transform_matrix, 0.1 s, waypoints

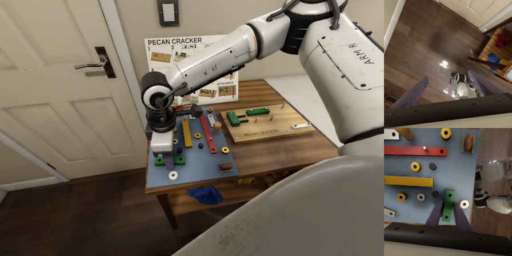R 397 -103 24, 0 0 -100, -89 45 0, 35. L 347 350 190, 0 0 -100, 33 -94 0, 128. Base. Head -29 46. Camera 140 -40 438, 61 -34 -72, -49 -87 0
right matrix: -0.447 -0.895 0.003 0.397 -0.895 0.447 0.001 -0.103 -0.002 -0.002 -1.000 0.024; gripper: 0.035
left matrix: 0.942 0.334 0.005 0.347 0.334 -0.942 -0.002 0.350 0.004 0.004 -1.000 0.190; gripper: 0.128
base: 0.000 0.000 0.000
head: -0.515 0.801

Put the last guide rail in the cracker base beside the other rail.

right matrix: -0.447 -0.894 0.003 0.397 -0.894 0.447 0.002 -0.103 -0.003 -0.002 -1.000 0.023; gripper: 0.011
head: -0.506 0.800
